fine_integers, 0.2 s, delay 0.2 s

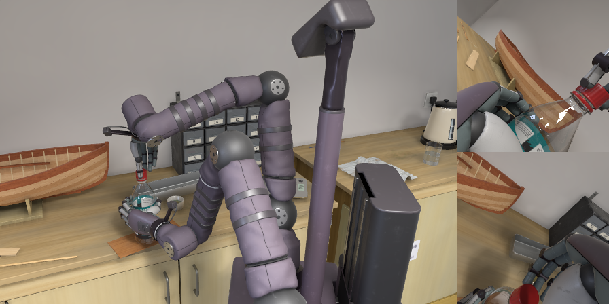R 478 -291 248, 0 0 -100, 24 -97 0, 26, tips 16 21 140, 22 62 140, 4 61 140, -12 55 136, -27 58 121. L 477 -302 141, 21 -98 -2, -98 -20 -5, 59, tips 15 -6 140, 21 -81 141, 4 -80 140, -13 -81 136, -27 -81 121. Camera 115 851 806, 8 -92 -39, -100 -9 1
47788,-29085,24835,31176,3724,-10,2559,1565,2080,13960,2152,6169,14018,382,6109,14026,-1242,5521,13606,-2717,5775,12072,47709,-30216,14080,13528,-11547,13871,5935,1545,-615,13966,2138,-8065,14062,431,-8035,14014,-1251,-8052,13617,-2746,-8135,12051

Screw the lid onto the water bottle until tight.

47838,-29019,24624,31189,3741,-34,2494,1579,1863,13963,2128,6389,14025,366,6306,14024,-1242,5721,13606,-2717,5975,12072,47688,-30254,14058,13523,-11540,13871,4465,1545,-2315,13866,2138,-7265,13962,472,-7552,13924,-1182,-7736,13584,-2725,-7927,12057
